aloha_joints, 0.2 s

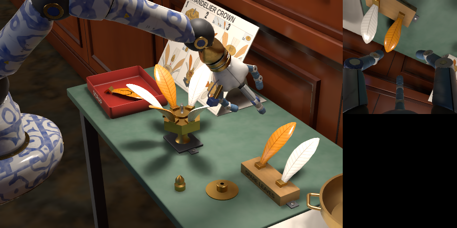R joints 53 39 36 86 -12 28 -107, 658 -258 1006, 58 -2 -82, 6 100 2, 80, tips 0 -48 147, 41 24 146, -41 24 146. Torso joints 527. Base. Camera -54 -1323 1694, 36 79 -49, 90 -44 -4
[0.919, 0.682, 0.620, 1.499, -0.214, 0.496, -1.866, 0.56, 0.000, -0.048, 0.147, 0.041, 0.024, 0.146, -0.041, 0.024, 0.146, 0.527, 0.000, 0.000, 0.000]

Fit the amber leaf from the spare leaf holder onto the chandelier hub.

[0.945, 0.792, 0.624, 1.487, -0.263, 0.364, -1.958, 0.56, 0.000, -0.048, 0.147, 0.041, 0.023, 0.146, -0.042, 0.024, 0.146, 0.527, 0.000, 0.000, 0.000]
